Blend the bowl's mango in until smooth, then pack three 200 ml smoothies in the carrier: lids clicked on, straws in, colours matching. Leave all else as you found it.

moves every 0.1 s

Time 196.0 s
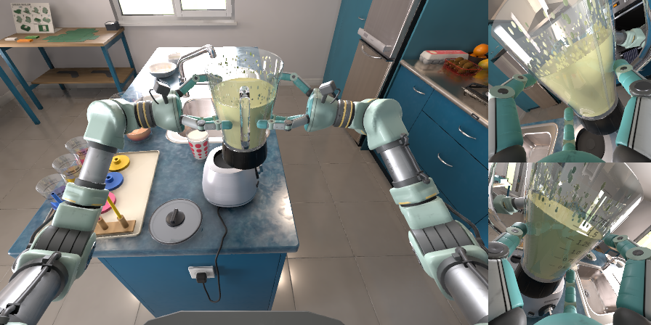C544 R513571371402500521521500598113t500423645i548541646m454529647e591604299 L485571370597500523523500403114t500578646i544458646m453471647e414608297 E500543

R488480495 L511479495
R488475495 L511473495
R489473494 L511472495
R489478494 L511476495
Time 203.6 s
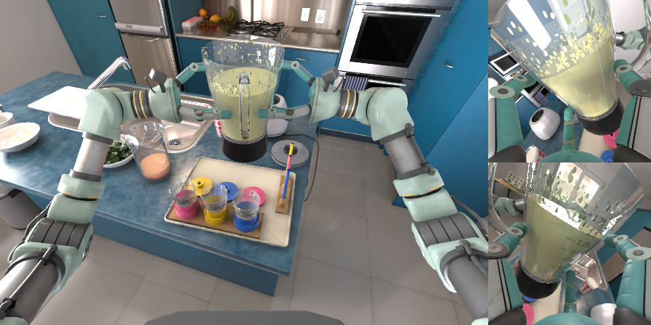C544 R512564371402500521521500598113t500423645i548542646m454529647e592600301 L485565370597500523523500403114t500578646i544457646m453471647e412604300 E500543

B482570450
B482570451
B482568452
B482564455
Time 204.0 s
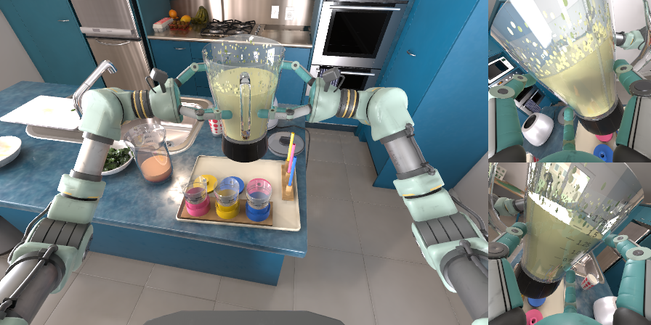C544 R513564371402500521521500598113t500423645i548542646m454529647e593600301 L485565370597500523523500403114t500578646i544457646m453471647e413604300 E500543

B484560457
B486554461
B488546466
B489538473
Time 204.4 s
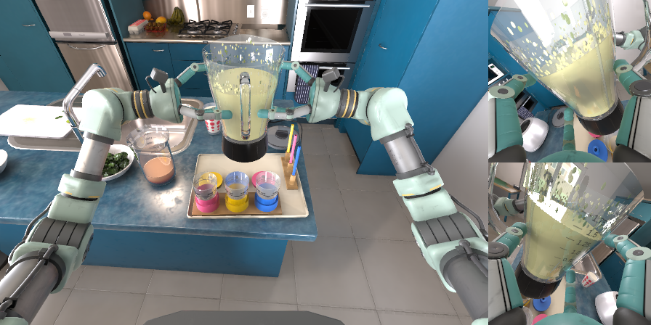C543 R513564371402500521521500598113t500423645i548542646m454529647e592600300 L486565371597500523523500403114t500578646i544457646m453471647e413604301 E500543

B491530479
B494521485
B497511492
hold
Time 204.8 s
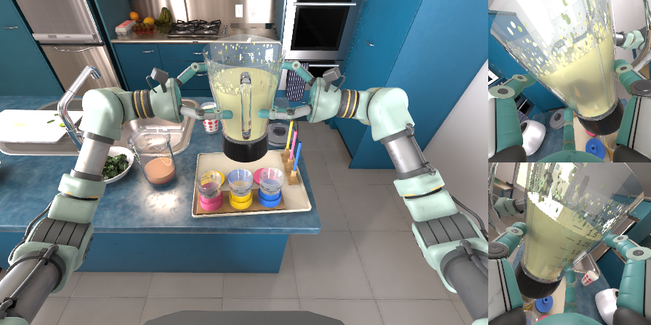C543 R513564371402500521521500598113t500423645i548542646m454529647e594600301 L486565371597500523523500403114t500578646i544457646m453471647e414604300 E500543

hold
L514491496
hold
hold
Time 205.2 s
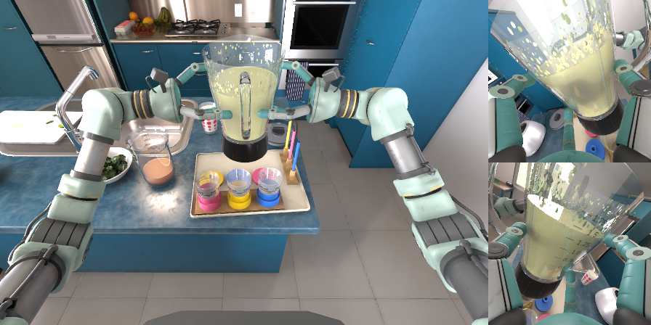C544 R513565371402500521521500598113t500423645i548542646m454529647e591600300 L485565370597501523523500403114t500578646i544457646m453471647e412604299 E500543

hold
hold
hold
hold
